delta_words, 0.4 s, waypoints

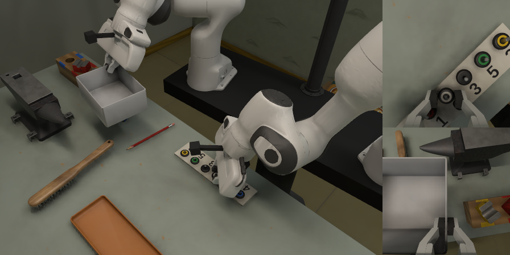R -245 558 838, -48 80 -36, -60 0 80, 3. L 64 703 555, -42 91 0, -1 0 100, 25. Camera 729, 0 69 72, 100 0 0

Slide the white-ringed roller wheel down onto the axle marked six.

R up 1 tipaway 0 close 3 L down 3 open 10
